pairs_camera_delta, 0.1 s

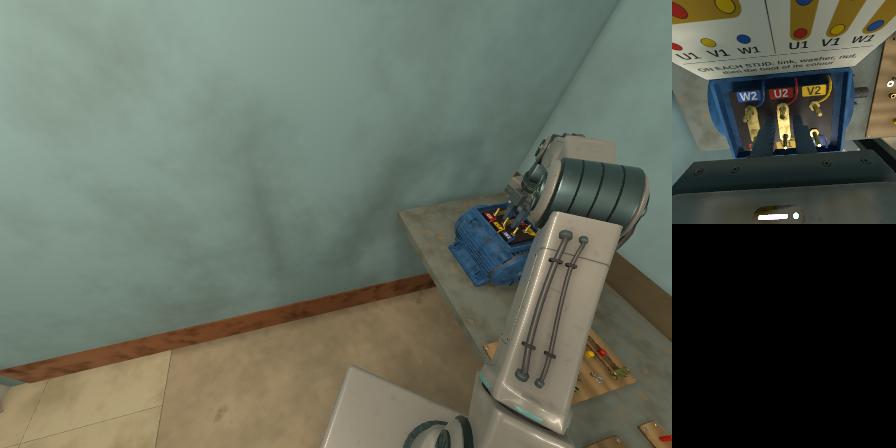R 517 -12 769, 0 69 72, 24 70 -67, 23. Base. Camera 749, 0 -69 -73

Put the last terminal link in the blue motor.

position x=+0 y=-5 z=-5 rotation rx=+0.0 ry=+0.1 rz=-0.1 grip=+7 | base forward=+0 left=+0 turn_left=+0.0
